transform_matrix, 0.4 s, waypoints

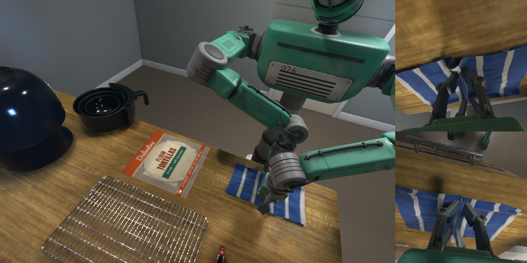R 421 -1 14, 19 0 -98, -1 100 0, 5. L 516 0 14, -19 0 -98, 1 -100 0, 5. Base. Camera 931 -100 634, -67 -27 -69, -43 90 6
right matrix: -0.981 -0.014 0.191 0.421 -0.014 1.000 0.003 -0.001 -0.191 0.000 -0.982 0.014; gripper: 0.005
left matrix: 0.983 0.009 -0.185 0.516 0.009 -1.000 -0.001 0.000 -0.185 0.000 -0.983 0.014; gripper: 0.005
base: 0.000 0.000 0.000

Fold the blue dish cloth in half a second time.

right matrix: -0.982 -0.013 0.189 0.422 -0.013 1.000 0.003 -0.001 -0.189 0.001 -0.982 0.021; gripper: 0.000
left matrix: 0.982 0.009 -0.187 0.517 0.010 -1.000 0.000 0.001 -0.187 -0.002 -0.982 0.021; gripper: 0.004
